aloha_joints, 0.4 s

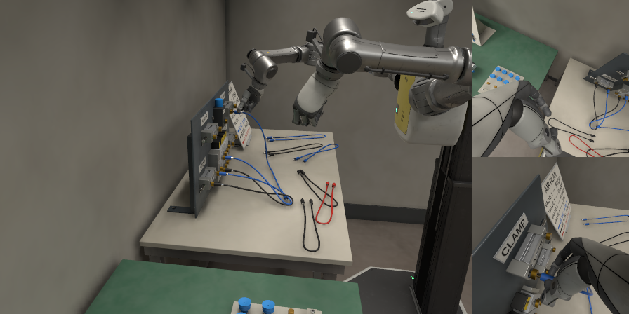R joints 85 47 -72 79 -115 86 -25, 757 -153 272, 50 37 -78, 1 -91 -42, 0, tips 18 39 122, 19 61 123, 7 49 67, -11 46 60. L joints 68 115 -65 88 -51 83 -130, 457 504 463, -12 -74 -66, -59 -48 64, 12, tips 16 -30 122, 18 -71 123, 6 -47 80, -11 -43 71. Torso joints 743. Base. Camera 471 1555 759, 16 -91 -37, -99 -17 0
[1.183, 2.007, -1.130, 1.532, -0.883, 1.445, -2.270, 0.12, 0.016, -0.030, 0.122, 0.018, -0.071, 0.123, 0.006, -0.047, 0.080, -0.011, -0.043, 0.071, 1.475, 0.816, -1.261, 1.379, -2.000, 1.503, -0.434, 0.00, 0.018, 0.039, 0.122, 0.019, 0.061, 0.123, 0.007, 0.049, 0.067, -0.011, 0.046, 0.060, 0.743, 0.000, 0.000, 0.000]

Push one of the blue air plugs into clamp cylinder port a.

[1.183, 2.004, -1.129, 1.529, -0.884, 1.445, -2.269, 0.12, 0.016, -0.030, 0.122, 0.018, -0.070, 0.123, 0.006, -0.047, 0.080, -0.011, -0.043, 0.071, 1.479, 0.802, -1.260, 1.336, -1.999, 1.494, -0.461, 0.00, 0.020, 0.066, 0.108, 0.024, 0.037, 0.106, 0.007, 0.048, 0.067, -0.011, 0.046, 0.060, 0.743, 0.000, 0.000, 0.000]
